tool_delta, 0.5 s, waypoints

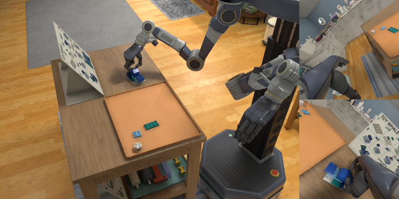R -125 858 1244, -1 100 0, -84 -1 -54, 11, tips 17 29 106, 18 64 108, 6 45 63, -10 43 56, -22 42 51. L 317 740 673, 0 100 0, 85 0 53, 96, tips 15 12 123, 21 -106 124, 4 -106 125, -13 -107 122, -28 -104 102. Camera 920, -3 65 76, 100 5 0

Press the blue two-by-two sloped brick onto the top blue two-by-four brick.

R504499518498500499489t501506498i501493497m500500500r500500500l500500500 L499500500500500500500t500500500
